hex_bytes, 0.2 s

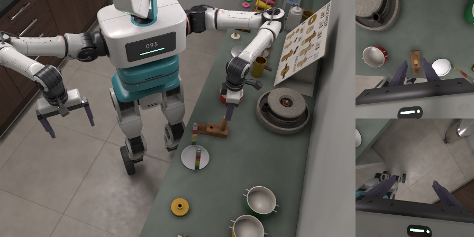R -373 928 619, 0 100 0, -93 0 -37, 128. L 211 1037 771, 0 100 0, -15 0 -99, 50. Base. Camera 1197, 0 81 58, 100 0 0

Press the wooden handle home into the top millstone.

8008008008008008000007BA8298A18008008009B8800800800
